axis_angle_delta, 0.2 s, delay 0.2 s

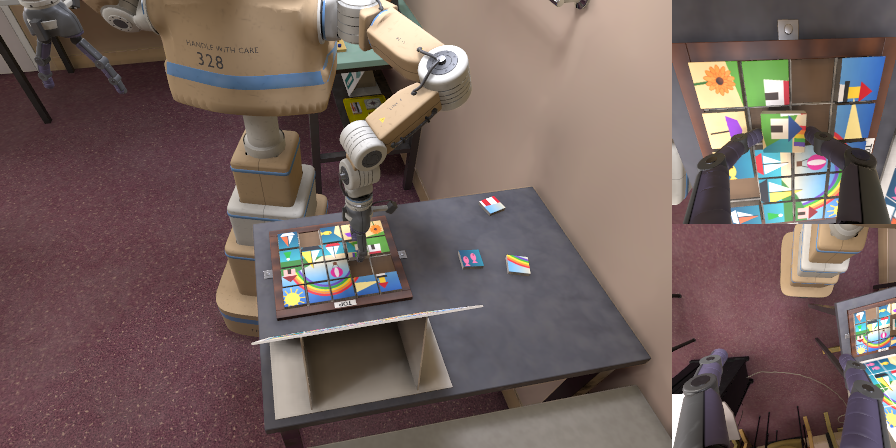R 351 -209 434, 0 0 -100, 0 100 0, 126, tips 0 -74 146, 0 74 147. L 369 326 43, 6 2 -100, 95 31 6, 45, tips 0 31 146, 0 -31 146. Base. Camera 1008 372 860, -65 -10 -75, -14 99 -1

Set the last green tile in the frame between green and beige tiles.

right position: 0.0 0.0 0.0
left position: 0.0 0.0 -0.8; rotation: -0.04 0.07 1.00 1.5; gripper: 3.1; thumb: 0.0 -1.2 -0.3; index: 0.0 1.7 -0.4
base: 0.0 0.0 0.0
